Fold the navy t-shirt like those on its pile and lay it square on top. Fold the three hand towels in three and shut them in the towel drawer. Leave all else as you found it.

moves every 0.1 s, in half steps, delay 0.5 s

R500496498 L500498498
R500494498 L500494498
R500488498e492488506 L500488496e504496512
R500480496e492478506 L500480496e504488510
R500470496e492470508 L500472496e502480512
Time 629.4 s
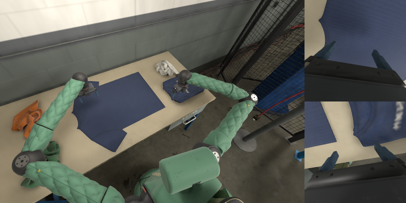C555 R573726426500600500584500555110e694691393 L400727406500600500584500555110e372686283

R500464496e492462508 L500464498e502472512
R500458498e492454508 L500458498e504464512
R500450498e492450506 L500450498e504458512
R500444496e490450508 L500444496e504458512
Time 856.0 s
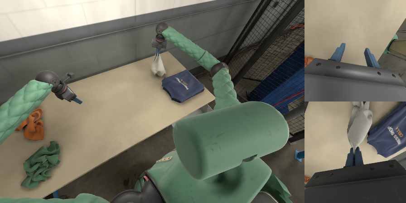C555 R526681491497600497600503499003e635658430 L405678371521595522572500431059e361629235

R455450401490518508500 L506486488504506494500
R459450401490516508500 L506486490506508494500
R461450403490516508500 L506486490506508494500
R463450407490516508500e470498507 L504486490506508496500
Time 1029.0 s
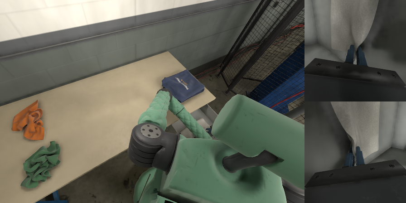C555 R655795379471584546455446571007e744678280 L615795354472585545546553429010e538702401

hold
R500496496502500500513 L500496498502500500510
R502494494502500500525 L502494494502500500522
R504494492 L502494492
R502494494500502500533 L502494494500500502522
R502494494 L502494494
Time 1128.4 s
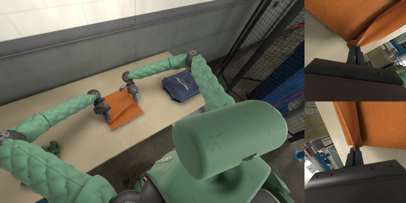C555 R489742413536575445458566562004e584646438 L439745371542579456587452496004e374648287

R500506502496500496500 L500502500496500496500
R500500500
hold
hold
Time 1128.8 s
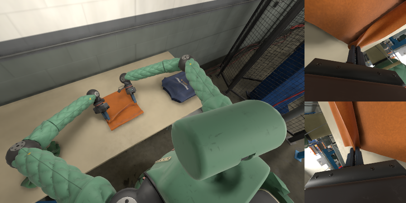C555 R486748416542564436464576553004e576653436 L437749373548570447583445502004e378669287

hold
hold
hold
L504496500
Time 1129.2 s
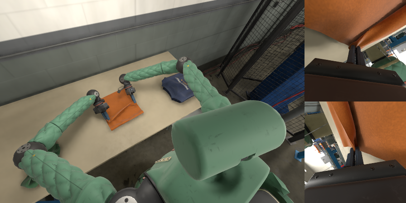C555 R486750416544560434466580550004e573656435 L437750374549567444582443504004e380674287

hold
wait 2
R500498500500500500518 L500498500500500500520
R500498502 L498498502e513514516
R500498502 L498496504e515518518
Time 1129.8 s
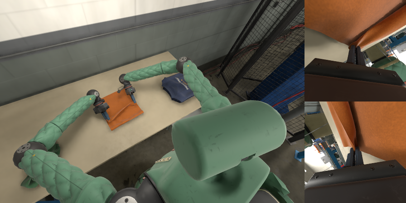C555 R486750416544561434466580550004e573656435 L437750374549567444582443504004e380674287

R500496502 Le513516516
R498496502 L500498502
R498496502
L500496500
R502498500
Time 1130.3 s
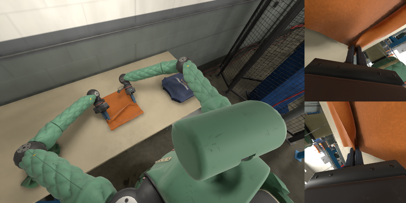C555 R486750417544561434466580550006e573656435 L437750374549567444582443504020e380675287

hold
hold
hold
hold
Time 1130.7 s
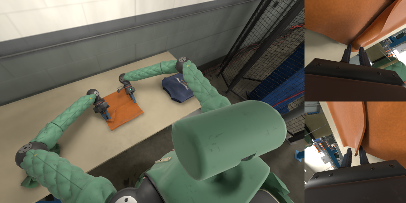C555 R485750417544560434466580550022e572656435 L436750375549567444582443504024e381676287

hold
hold
L500498500e512514514
R500496500 Le513516516
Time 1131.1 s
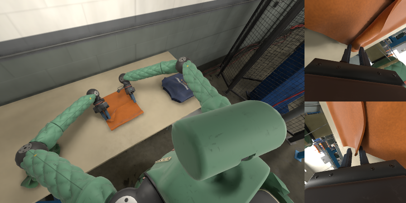C555 R485750418544560434466580550022e572656435 L436750375549567444582443504024e380676287

R498496502 L498498502
R498496504 L496494504500500502500
R496494504 L494494506e515514518
R496494506 L492494508e517520517
R494492508 L490496508500500502500e517518519
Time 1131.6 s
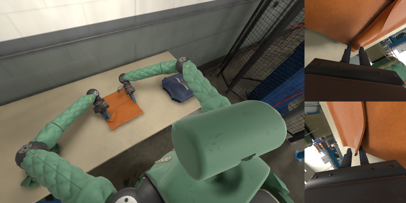C555 R485750418544560434466580550022e572656435 L436750375549567444582443504024e381676287

R492492510502500500500 L488494510498500502500e517518519
R492490512 L486492512498500502500e519520521
R492490514 L486492514e519520521
R490490514 L487490516500500502500e521520523
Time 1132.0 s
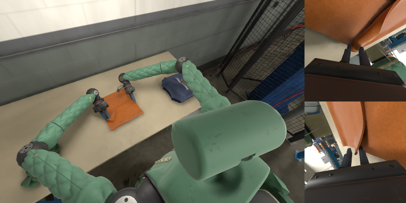C555 R484750419544560434466580550022e571656435 L435750376548567444583444504024e381677288

R490490514 L487492516e523524523
R490488514502498500500 L486490514500500504500e521518525
R490490514502498502503 L486490514498498504503e521516525
R490490514504500504500 L487488518498492510500e511492528
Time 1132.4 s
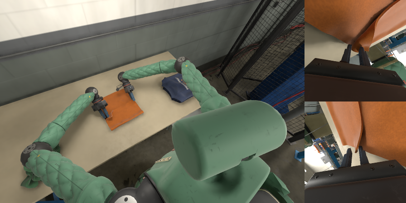C555 R483749421544561434466579551022e570656435 L433749379548567443583445505024e383680289

R492490512506500504500 L489488518499484516504e501470526
R492486512510500506500 L489482518499476520500e497468520
R490486512512500508503 L489484516499472522500e498478514
R490486514512500508500 L489484516499472522500
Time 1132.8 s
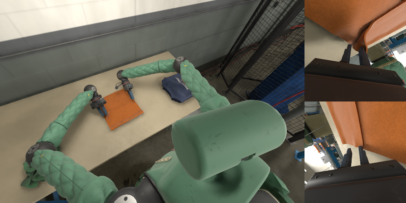C555 R481747424544561434466579551022e567655434 L430748382547567443584445505024e385683290

R490484514510500508500 L489480516497472522500
R492486514510500508500 L491480518497472522503
R492486512510500508500e484494499 L491480518499472524500
R492486512512500508500e482492499 L491480518499472524500
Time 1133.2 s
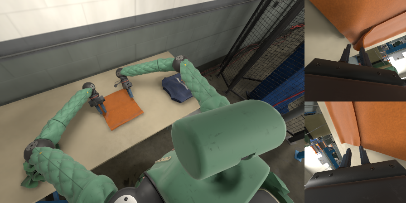C555 R478746428543564437464577553025e566653434 L427746386546571446587453513028e384678292

R490484512512500508504e488492496 L489478516497472522500
R490486512512500508500e486494496 L491478516497472522500
R492490512510500508505 L491482516499472524500
R492488512510500508500 L491482518499472524503
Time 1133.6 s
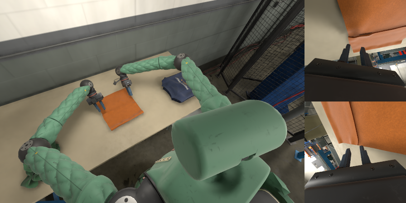C555 R476743431539572442460570559028e568649435 L424742390544577454589468532031e382674292

R490486514512500508500 L489482518497472524500
R490490514512500508500 L491486516497472522500
R492494512510500508500 L491488516499472522503
R492494512510500508503 L491490516499470522500
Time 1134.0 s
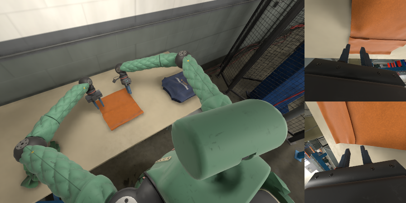C555 R473740434535579450456561566032e569645436 L421738395538584462584486553031e381669292

R492494512512500508500 L490494514499470520500
R492496512512500510500 L490496514501468518500
R490498512512500510500e488500496 L491498516502464514500
R490498512512500508500e484500497 L490500514504464512500
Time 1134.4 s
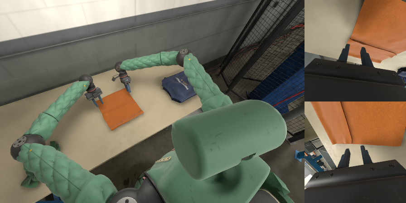C555 R471739438530585456453553570033e570642436 L419736399531589467572501570034e380665293

R490498512512500508500e486500496 L490502514504464512500
R492502512512500508500 L490504514504464512500
R490500514512500510500 L489500516504464512503
R492504512512500510500 L490506514504464512500
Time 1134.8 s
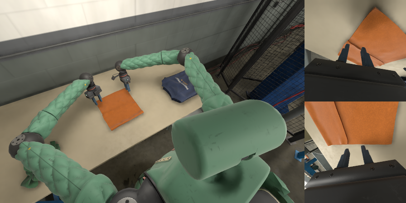C555 R469738441525590463450544574036e572640437 L416735403524593473553511584036e380663294

R492504512514500510500 L492506514504464512500
R492504512514500508500 L490506514504464512500
R492504512512500508503 L490508514502464512500
R492504512512500510500 L490512514502464512500
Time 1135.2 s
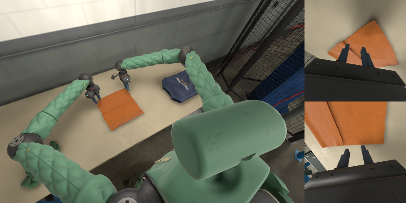C555 R468739443521593470448536578036e573637437 L415736406522596480531512594036e379662293

R492506512512500510500 L492512514504464512500
R492508512512500508500 L492512512504466512500
R492508510512500508500e484506497 L492514512504466512500
R492508508510500508500 L492514512502470512500e513504522
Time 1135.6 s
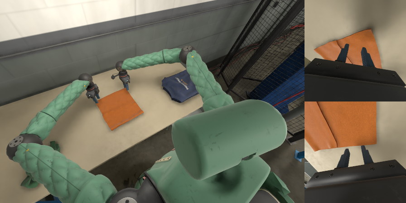C555 R465740447514597481446524581036e574637437 L412737410517598489500511599039e379663292

R492506508510500506500 L494512510502474510500
R496506508508500506500 L496508508502476508500
R496504506506500506500 L496510506502480506500
R498504504506500504500 L496506506502484506500
